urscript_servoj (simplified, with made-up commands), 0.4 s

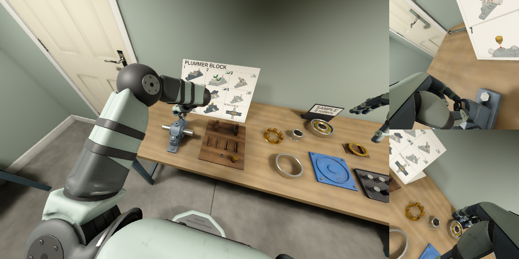R joints 169 58 47 103 80 -19 -52, 450 -358 342, 0 0 -100, 100 0 0, 81, tips 13 -10 103, 18 89 104, 3 90 105, -11 90 102. L joints 121 -1 30 79 65 -16 42, 583 205 85, -1 -1 -100, -45 -89 1, 6, tips 13 -26 104, 13 -54 105, 6 -37 62, -8 -34 55. Torso joints 721. Base. Head 14 52. Camera 129 15 597, 60 15 -79, 25 -97 0
right: servoj([2.9574, 1.0141, 0.8148, 1.7944, 1.3928, -0.3324, -0.9038])
right: rq_move(0)
right: set_thumb([0.013, -0.010, 0.103])
right: set_index([0.018, 0.089, 0.104])
right: set_middle([0.003, 0.090, 0.105])
right: set_ring([-0.011, 0.090, 0.102])
left: servoj([2.1139, -0.0159, 0.5226, 1.3836, 1.1298, -0.2788, 0.7345])
left: rq_move(234)
left: set_thumb([0.013, -0.026, 0.104])
left: set_index([0.013, -0.054, 0.105])
left: set_middle([0.006, -0.037, 0.062])
left: set_ring([-0.008, -0.034, 0.055])
set_torso([0.721])
set_base([0.000, 0.000, 0.0000])
set_head([0.2484, 0.9023])

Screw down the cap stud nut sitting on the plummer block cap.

right: servoj([2.9568, 1.0163, 0.8142, 1.7962, 1.3918, -0.3310, -0.9036])
left: servoj([2.2803, 0.2866, 0.4386, 1.7524, 0.5955, 0.1036, 0.0046])
left: rq_move(255)
left: set_thumb([0.016, -0.056, 0.090])
left: set_index([0.019, -0.024, 0.090])
left: set_middle([0.006, -0.037, 0.057])
left: set_ring([-0.008, -0.034, 0.052])
set_torso([0.722])
set_base([0.000, 0.000, 0.0001])
